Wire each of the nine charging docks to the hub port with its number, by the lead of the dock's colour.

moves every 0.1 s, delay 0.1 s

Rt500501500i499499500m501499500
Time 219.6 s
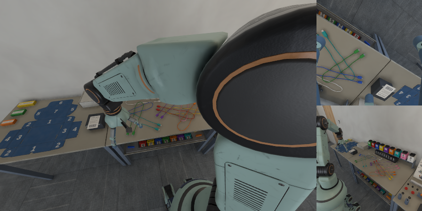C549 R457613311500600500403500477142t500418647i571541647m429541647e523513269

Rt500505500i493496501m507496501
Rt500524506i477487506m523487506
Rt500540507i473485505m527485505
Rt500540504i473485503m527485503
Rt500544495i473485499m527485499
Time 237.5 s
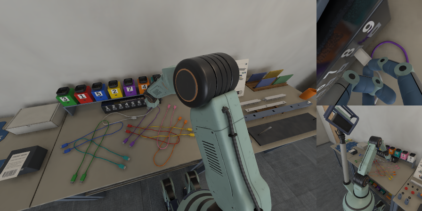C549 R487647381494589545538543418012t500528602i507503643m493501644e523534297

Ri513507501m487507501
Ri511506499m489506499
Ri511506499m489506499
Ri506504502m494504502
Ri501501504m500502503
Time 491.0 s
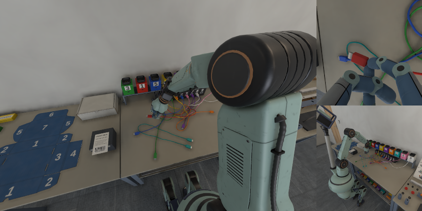C549 R488636349459591501590540480012t500528602i507501645m495503644e535522287

R458495503503492504500
R458495503503493504500
R459496504503493504500
R463497504503494503500
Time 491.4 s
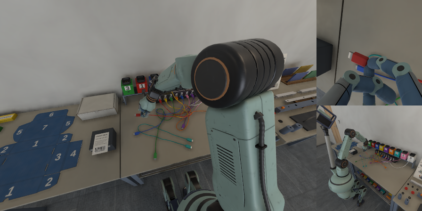C549 R470634351455589499589545493012t500528602i507501645m495503644e529525290

R468497503503495503500
R482498501
hold
hold
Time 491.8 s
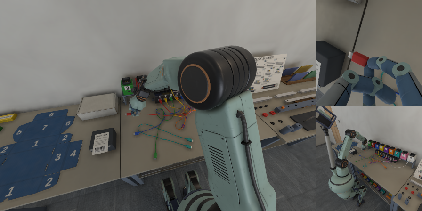C549 R457633352452588499588548501012t500528602i507501645m495503644e524528292

R500500500
R501499501501501501500
R511497504501508504500
R520495506502516507500
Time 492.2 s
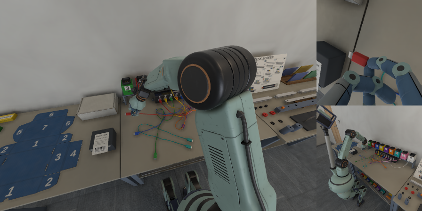C549 R457632352451587500587549501012t500528602i507501645m495503644e524528291

R522494506504521507500
R520495505505523507500
R517496505505524505500
R515496505505524503500
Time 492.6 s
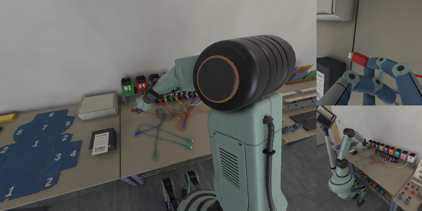C549 R465630355445581519579558479012t500528602i507501645m495503644e530522286

R513495506505523501500
R512496506505522499500
R509495507504521498500
R507495509503521498500
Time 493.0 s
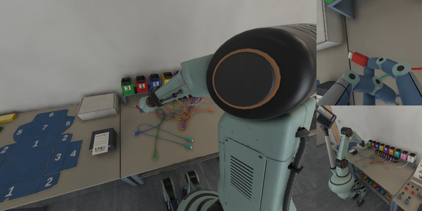C549 R472628358454578543566562459012t500528602i507501645m495503644e532518279

R505494510501520497500
R504495509500518497500
R503495511498517497500
R501494513496519497500
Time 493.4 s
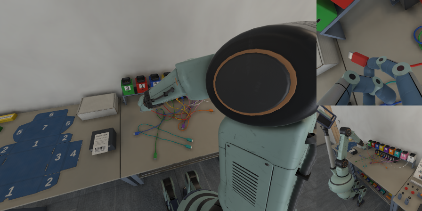C549 R475626363471578556554561442012t500528602i507501645m495503644e531517277

R500493515494521498500
R499493515493521499500
R499494517491520501500
R499495519488520502500
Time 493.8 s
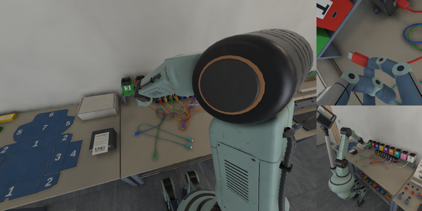C549 R476623369490583554536554424012t500528602i507501645m495503644e526520280

R498496521487520504500
R498497524486518506500
R497499526489514506500
R495502526496508505500
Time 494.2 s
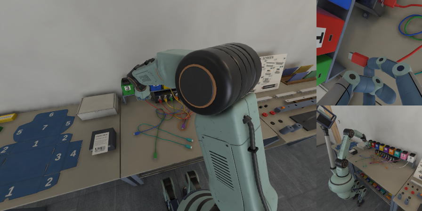C549 R476622377499592538508538408012t500528602i507501645m495503644e522527289

R496503520
R499501509501501501500
hold
hold
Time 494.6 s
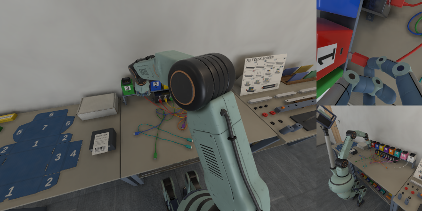C549 R474622385497594535500535406012t500528602i507501645m495503644e520533295

hold
R498501504499501500500
R496501507497501500500
R496501508497502500500
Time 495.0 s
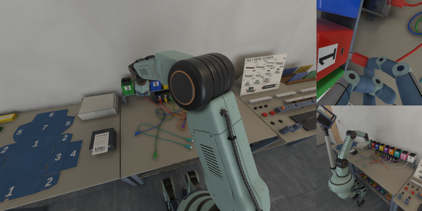C549 R474622386497594535499535406012t500528602i507501645m495503644e519533295

R496500507497502500500
R498500505
R499500505
R499500505
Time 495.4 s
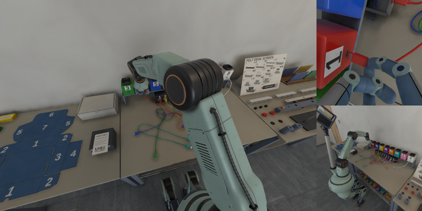C549 R473623388498595531497530405012t500528602i507501645m495503644e518538299

R499500504
R498499505
R498499506
R498500507i489498494m509495494
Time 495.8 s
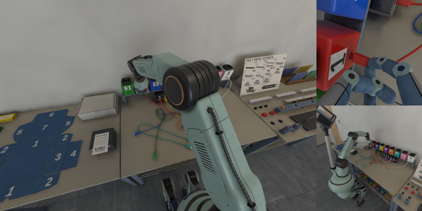C549 R472622390498595530497530405013t500528602i508503645m496505644e517539300

R498500508i489496494m508493494
R498500508
R498499509i488494493m507490494
R498499510
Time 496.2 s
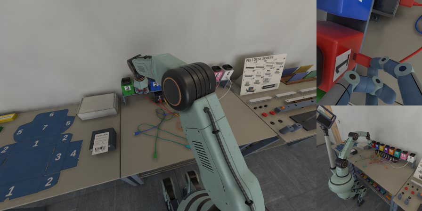C549 R472622392498595530497530405016t500528602i509506646m497509644e516541302

R498500511501500500500
R497500511
R497500512
hold
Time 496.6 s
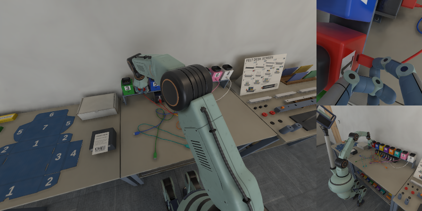C548 R471622394499596529497529404021t500528602i510509647m498513645e515543304

hold
hold
R500501501
R501502495
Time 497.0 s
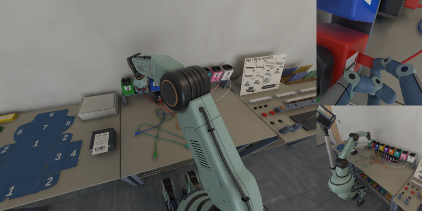C548 R471622395499596529497529404021t500528602i510510647m497513645e515544304

R501502496i487492492
hold
R500499501
hold
